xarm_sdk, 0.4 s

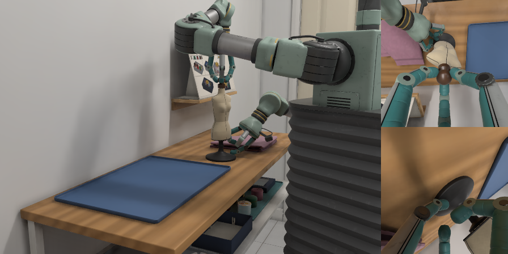R 465 93 863, 23 61 -76, 26 72 65, 10, tips 0 0 146, 16 10 108, -17 10 108. L 483 142 1138, 0 0 -100, -77 63 0, 21, tips 0 19 146, 17 -10 147, -15 -9 147. Base. Camera -539 1095 1228, 77 -61 -19, -62 -78 -1
right.set_servo_cartesian([465.2, 92.8, 862.8, 139.6, 0.2, 159.8])
right.set_gripper_position(58)
right.move_thumb(0.0, 0.4, 146.4)
right.move_index(16.1, 9.8, 108.4)
right.move_middle(-16.7, 9.7, 108.4)
left.set_servo_cartesian([483.1, 142.3, 1138.1, 180.0, 0.0, -129.2])
left.set_gripper_position(126)
left.move_thumb(0.0, 18.8, 146.2)
left.move_index(17.4, -9.7, 146.8)
left.move_middle(-14.5, -8.6, 146.8)
base.move(0.0, 0.0, 0.0)

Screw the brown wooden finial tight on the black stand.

right.set_servo_cartesian([464.9, 92.2, 858.7, 140.0, 0.0, 159.7])
right.set_gripper_position(94)
right.move_thumb(0.0, -9.7, 150.5)
right.move_index(15.6, 9.2, 108.5)
right.move_middle(-16.9, 10.0, 108.5)
left.set_servo_cartesian([484.5, 142.5, 1138.9, 179.9, -0.1, -163.0])
left.set_gripper_position(38)
left.move_thumb(0.0, 10.2, 142.8)
left.move_index(4.0, -1.8, 140.3)
left.move_middle(-2.4, -1.8, 140.2)
